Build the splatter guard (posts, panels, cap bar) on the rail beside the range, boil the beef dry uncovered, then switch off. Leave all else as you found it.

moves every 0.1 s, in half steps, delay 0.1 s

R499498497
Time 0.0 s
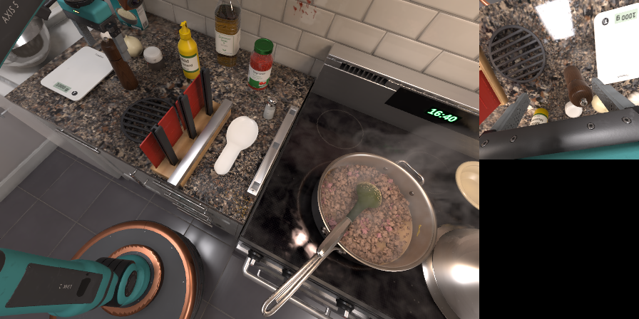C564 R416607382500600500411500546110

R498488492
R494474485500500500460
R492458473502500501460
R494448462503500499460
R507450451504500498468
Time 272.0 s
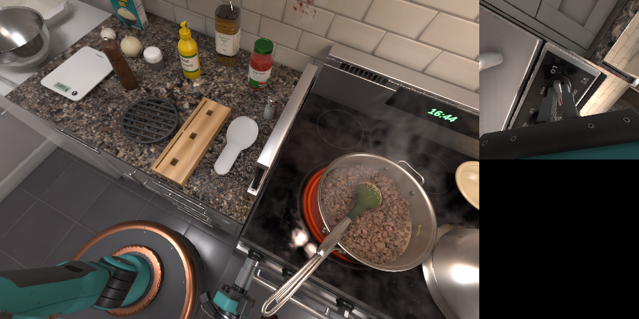C564 R518667251546500589441425530011

hold
hold
hold
hold
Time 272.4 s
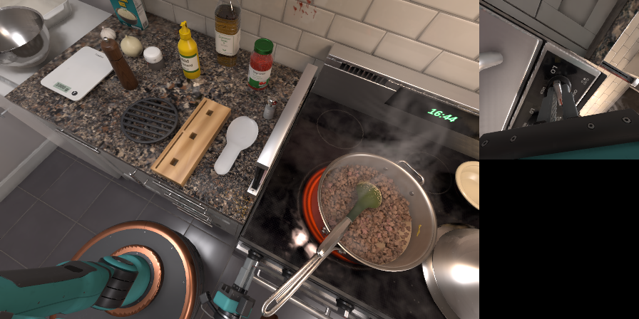C564 R518667251546500589441425530011

hold
hold
hold
hold
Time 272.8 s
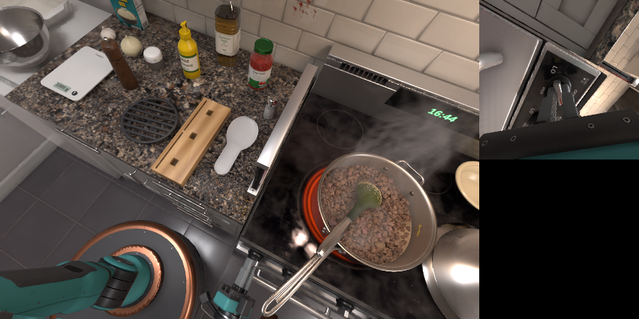C564 R518667251546500589441425530011

hold
hold
hold
hold
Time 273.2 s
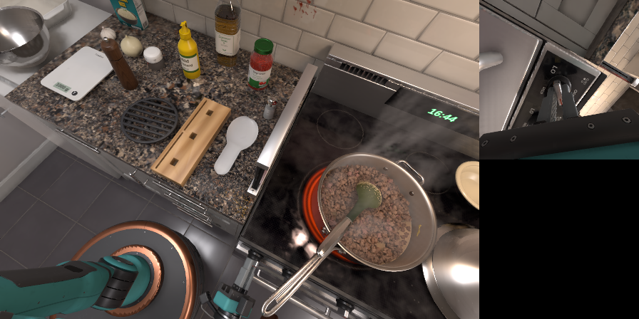C564 R518667251546500589441425530011

hold
hold
hold
hold
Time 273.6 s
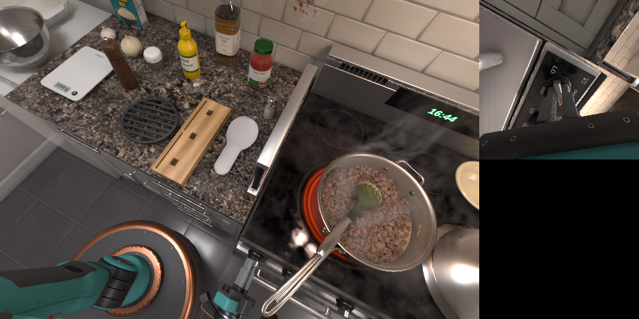C564 R518667251546500589441425530011

hold
hold
hold
hold
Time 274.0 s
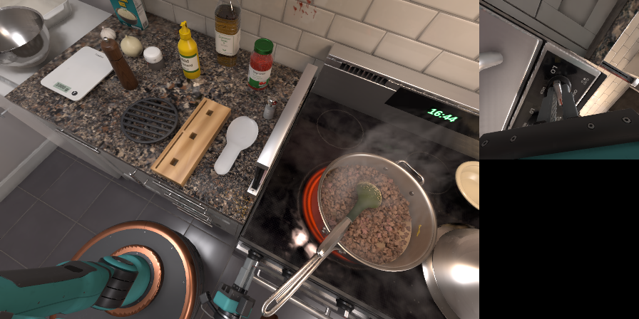C564 R518667251546500589441425530011

hold
hold
hold
hold
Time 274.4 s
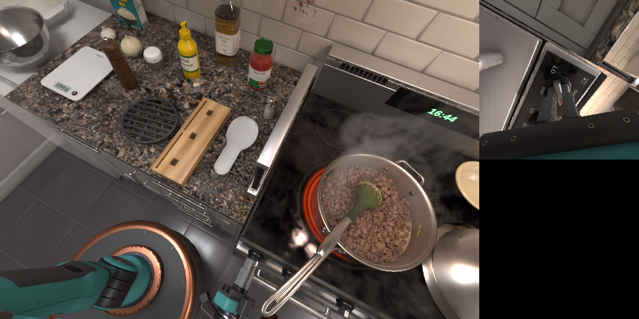C564 R518667251546500589441425530011

hold
hold
hold
hold
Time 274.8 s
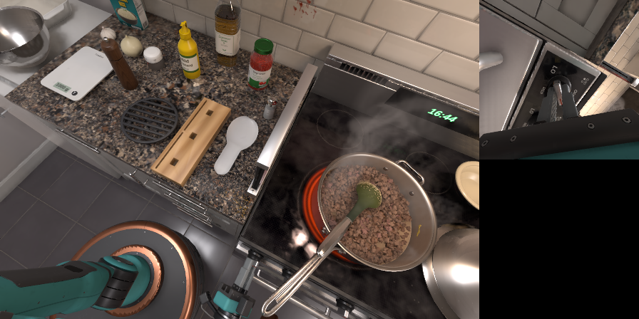C564 R518667251546500589441425530011

hold
hold
hold
hold
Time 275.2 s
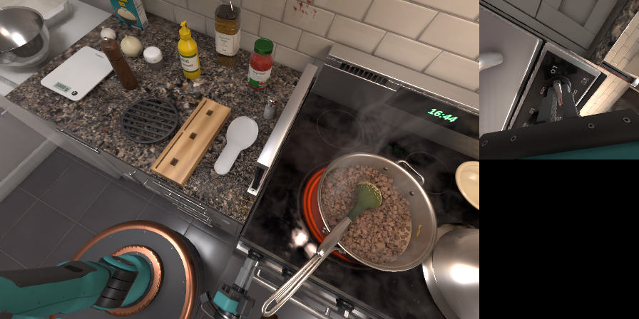C564 R518667251546500589441425530011

hold
hold
hold
hold
